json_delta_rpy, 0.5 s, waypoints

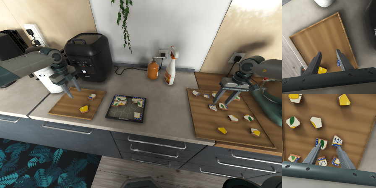R 519 -549 61, 0 1 -100, 24 97 1, 60. L 683 371 73, 0 0 -100, 86 -51 0, 56. Base. Head -6 46. Camera 135 -10 586, 69 -7 -72, -10 -99 0

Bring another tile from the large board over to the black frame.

{"right": {"position": {"x": -4.7, "y": -34.7, "z": -11.0}, "rotation": {"roll": -0.7, "pitch": 0.1, "yaw": -0.2}}, "left": {"position": {"x": 0.2, "y": 0.2, "z": 0.3}, "rotation": {"roll": -0.1, "pitch": 0.0, "yaw": 0.0}}, "base": {"forward": -0.1, "left": -0.1, "turn_left": 0.0}, "head": {"pan": 0.1, "tilt": 0.0}}
